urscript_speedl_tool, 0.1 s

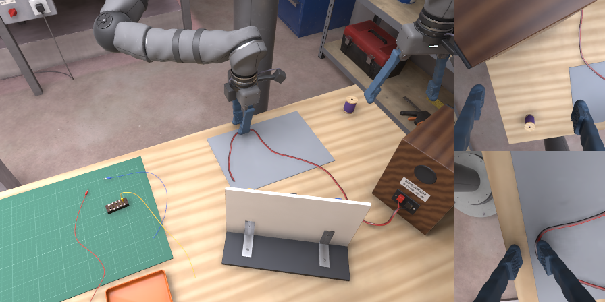R 28 692 667, -2 100 4, 38 5 -93, 22. L 376 517 584, 0 100 0, -100 0 -4, 124. Camera 710, -1 77 64, 100 2 0

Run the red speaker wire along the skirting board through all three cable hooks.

speedl(in_tool([0.099, -0.099, 0.011, 0.00, 0.00, 0.00]), a=5) # right
rq_move(210) # right
speedl(in_tool([0.000, 0.000, 0.000, 0.00, 0.00, 0.00]), a=5) # left
rq_move(0) # left
